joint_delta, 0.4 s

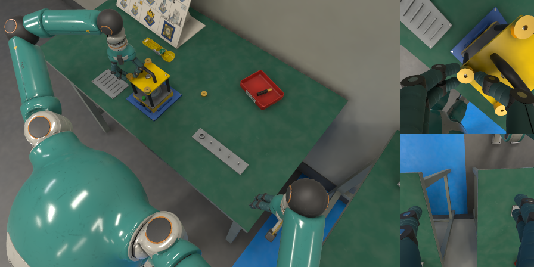R joints 115 127 -54 119 122 -108 -61, 322 -427 203, 1 1 -100, 0 100 1, 126, tips 0 -75 146, 12 74 147, -12 74 147. L joints 135 92 -78 120 -64 98 13, 422 256 152, -1 0 -100, 69 -73 0, 20, tips 0 19 145, 12 -18 146, -12 -19 146. Torso joints 320. Base. Camera 97 -376 968, 33 31 -89, 65 -76 -2

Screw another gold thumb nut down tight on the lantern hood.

Ri500500500 L499500501500500500495482t500485495i500512497m500512496 B500500500
